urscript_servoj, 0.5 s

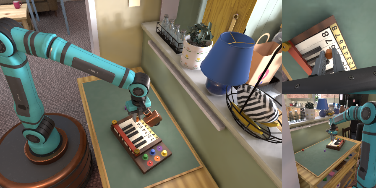R joints -11 0 111 0 69 61, 629 108 96, -1 1 -100, 77 64 0, 17. Camera 805 -502 863, -19 70 -68, 95 31 5
servoj([-0.1854, 0.0085, 1.9323, 0.0084, 1.2068, 1.0611])
rq_move(217)

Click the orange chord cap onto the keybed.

servoj([-0.0112, 0.1595, 1.7475, 0.0004, 1.2369, 0.8895])
rq_move(255)
